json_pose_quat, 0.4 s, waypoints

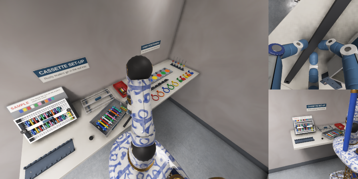R 337 -160 13, -3 -2 -100, 95 31 -3, 20, tips 0 -19 146, 15 10 145, -14 9 145. Base. Camera 2 100 733, 55 -45 -71, -64 -77 0
{"arm": {"position": [0.337, -0.160, 0.013], "rotation": [0.006, -0.589, -0.808, 0.014], "gripper": 0.020, "thumb": [0.000, -0.019, 0.146], "index": [0.015, 0.010, 0.145], "middle": [-0.014, 0.009, 0.145]}, "base": [0.000, 0.000, 0.000]}

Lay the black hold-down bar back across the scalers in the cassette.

{"arm": {"position": [0.337, -0.160, 0.022], "rotation": [0.006, -0.589, -0.808, 0.013], "gripper": 0.005, "thumb": [0.000, -0.015, 0.145], "index": [0.014, 0.007, 0.144], "middle": [-0.013, 0.005, 0.144]}}
